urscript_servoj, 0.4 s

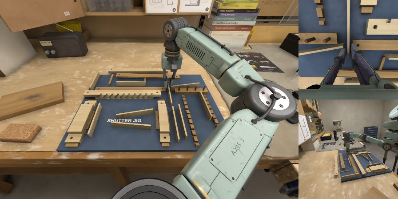R joints 56 103 -77 88 103 -104 35, 755 -96 49, 0 0 -100, 0 100 0, 14. Torso joints 599. Base. Head 0 44. Camera 238 0 432, 72 0 -69, 0 -100 0
servoj([0.9720, 1.7916, -1.3383, 1.5383, 1.7900, -1.8072, 0.6169])
rq_move(225)
set_torso([0.599])
set_base([0.000, 0.000, 0.0000])
set_head([0.0010, 0.7671])

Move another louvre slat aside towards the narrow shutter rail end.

servoj([0.9692, 1.7967, -1.3326, 1.5327, 1.7942, -1.8137, 0.6140])
set_base([0.000, 0.000, 0.0001])
set_head([0.0022, 0.7669])
